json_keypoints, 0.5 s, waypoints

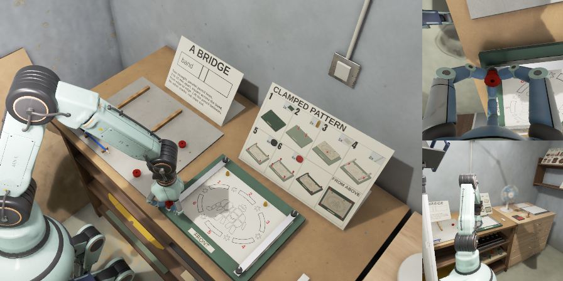R 311 -244 46, 0 1 -100, 81 -59 0, 22, tips 0 -20 132, 16 9 132, -16 8 132. Base. Camera -45 -781 1147, 44 45 -78, 72 -70 1
{"arm": {"points": [311.2, -245.3, 166.2, 294.5, -232.0, 46.3, 328.1, -256.5, 46.1], "thumb": [0.0, -19.7, 131.6], "index": [16.1, 9.2, 131.8], "middle": [-16.0, 8.5, 131.9]}, "base": [0.0, 0.0, 0.000]}

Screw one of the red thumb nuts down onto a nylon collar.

{"arm": {"points": [309.6, -244.0, 166.6, 314.0, -230.9, 46.6, 306.9, -257.3, 46.6], "thumb": [0.0, -16.1, 129.3], "index": [7.5, 4.6, 126.8], "middle": [-7.8, 5.3, 126.8]}, "base": [0.0, 0.4, 0.000]}
